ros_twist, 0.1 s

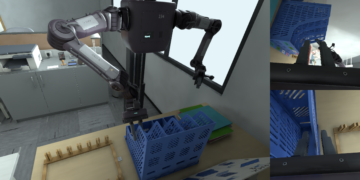R 501 -234 218, 64 -4 -77, -6 -100 0, 24. L 281 310 267, 69 -71 -14, 10 -10 99, 20. Base. Camera 879 -430 728, -78 34 -53, 38 92 4

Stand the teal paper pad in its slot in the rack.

right_twist: {linear: {x: -0.063, y: 0.007, z: 0.076}, angular: {x: 0.00, y: 0.00, z: 0.00}}
right_gripper: {position: 0.024}
left_twist: {linear: {x: 0.000, y: 0.000, z: 0.000}, angular: {x: 0.00, y: 0.00, z: 0.00}}
left_gripper: {position: 0.020}
cmd_vel: {linear: {x: 0.000, y: 0.000}, angular: {z: 0.00}}
